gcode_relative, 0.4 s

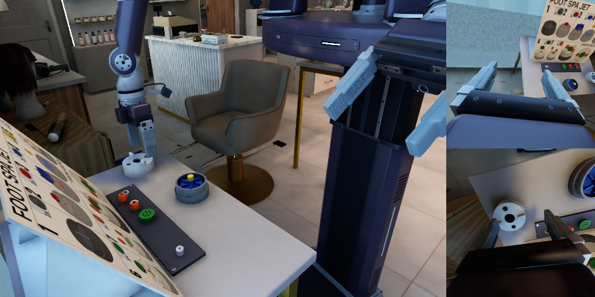R 489 -228 931, 0 7 -100, -14 99 7, 94. L 351 316 1150, 77 -3 -64, -1 -100 5, 94. Base. Camera 638 500 1281, -42 -78 -46, -87 50 -5

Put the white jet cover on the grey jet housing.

T1 G91 G1 X8.6 Y-25.7 Z-7.6 A-2.8 B0.2 C20.3 S94.0
